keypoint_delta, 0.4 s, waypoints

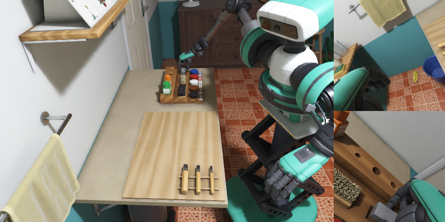R 47 802 1589, -14 99 10, -99 -14 9, 10, tips 15 29 124, 15 64 125, 7 45 63, -10 43 56, -22 42 50. L 273 594 467, 0 100 1, 97 0 24, 85, tips 15 3 125, 21 -97 125, 4 -97 125, -12 -97 122, -28 -98 106. Base. Camera 857, -5 58 81, 100 8 0

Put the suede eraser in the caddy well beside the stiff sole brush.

R505507495489498501509501499t502522493i504478492m500500500r500500500l500500500 L500500500496500498504500500i500500500m500500500r500501500 B500500500
